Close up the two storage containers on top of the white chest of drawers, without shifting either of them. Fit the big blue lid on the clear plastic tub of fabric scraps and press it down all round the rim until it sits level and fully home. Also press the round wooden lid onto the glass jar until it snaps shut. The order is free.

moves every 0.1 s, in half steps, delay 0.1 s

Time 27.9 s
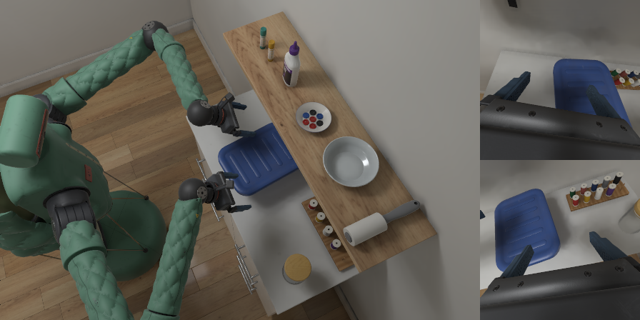C565 R496795355567569526537500407109e422778223 L499794425576561522528500404110e402786524

R499482488 L458482495
R498488494 L479490499
L490496500
hold
hold
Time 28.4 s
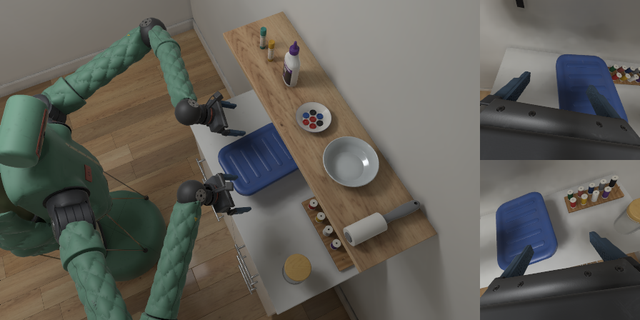C565 R496793353567570526536500407109e421779222 L493792424576561522528500404110e401784525

hold
hold
R497496502
R495496504 L495498504
R495496504
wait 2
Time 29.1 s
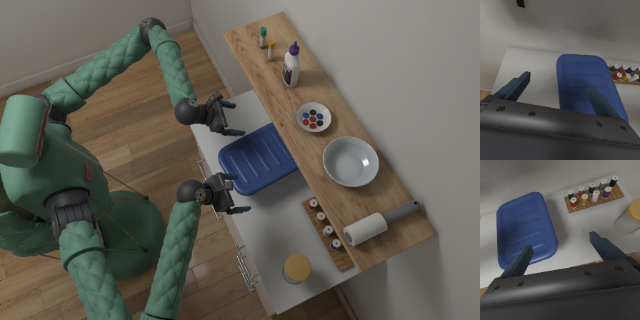C565 R496792354567570526536500407109e421778222 L493792425576561522528500404110e401784525

hold
hold
hold
hold
hold
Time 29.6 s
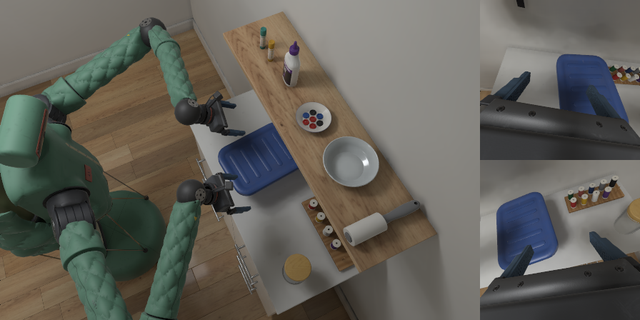C565 R496792354567570526536500407109e421778222 L493792425576561522528500404110e401784525

hold
hold
hold
hold
hold
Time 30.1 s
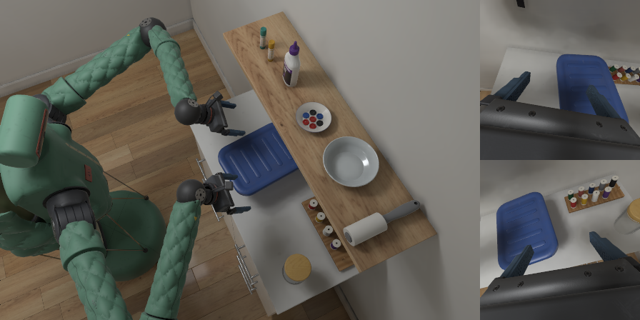C565 R496792354567570526536500407109e421778222 L493792425576561522528500404110e401784525

done
